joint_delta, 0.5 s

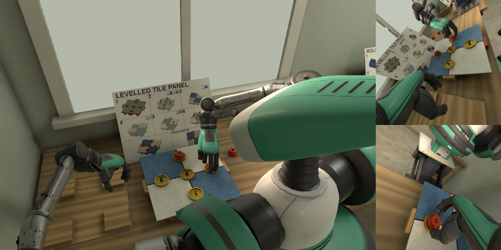R joints 109 35 -115 92 -42 78 76, 412 -89 84, 0 1 -100, -84 54 0, 37, tips 15 21 124, 24 73 126, 7 73 126, -10 41 62, -21 40 56. L joints 108 74 -103 104 118 -59 -47, 476 250 129, 1 1 -100, -36 93 0, 42, tips 15 -18 125, 23 -75 126, 7 -75 125, -10 -40 66, -21 -40 59. Torso joints 250. Base. Camera -136 375 798, 67 -44 -60, -55 -84 0

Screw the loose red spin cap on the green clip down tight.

R491338514440351746074501t500500500i500500500m500500500r500500505l500500503 L500500500500500500500499t500500500i500500500m500500500r500500500l500500499 B500500500
